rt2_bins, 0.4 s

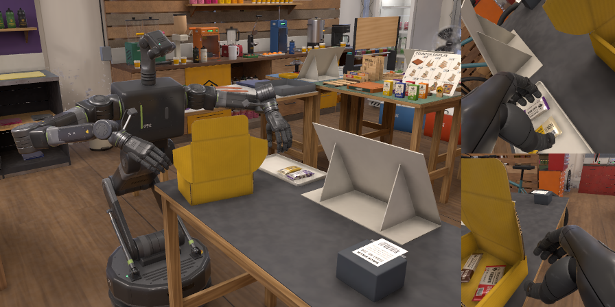R 525 -154 148, 12 65 -75, 98 6 21, 44, tips 15 18 124, 21 76 125, 4 77 126, -13 76 122, -28 79 109. L 535 317 121, 0 0 -100, -99 12 0, 61, tips 15 -9 125, 21 -85 126, 4 -85 125, -13 -86 122, -28 -87 109. Base. Camera 1794 -678 643, -80 50 -32, 53 84 -2

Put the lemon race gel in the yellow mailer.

0 128 128 128 128 128 128 138 128 128 128 128 128 128 128 128 128 128 128 128 128 128 128 136 169 88 129 129 163 91 128 128 128 128 128 128 128 128 128 128 128 128 128 128 128 128 128 128
